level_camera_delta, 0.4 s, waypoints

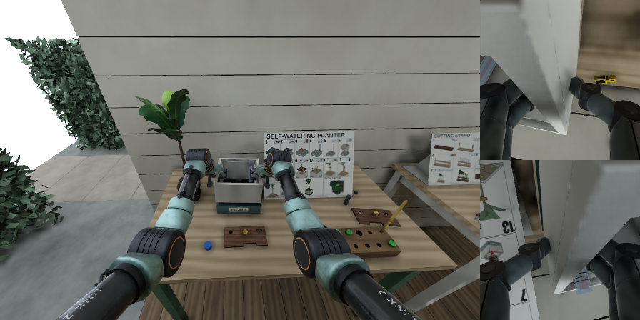R 89 547 642, -23 81 55, -97 -19 -12, 16, tips 0 -16 145, 12 16 146, -12 16 146. L -103 543 641, 19 82 54, -98 15 12, 15, tips 0 17 145, 12 -16 147, -12 -16 147. Base. Head 0 35. Camera 1504, 0 57 82, 100 0 0

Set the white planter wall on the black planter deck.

R501506500499500501485t500520491i500483493m500482492 L500504499499500501485t500478490i500520491m500519492 B500500500
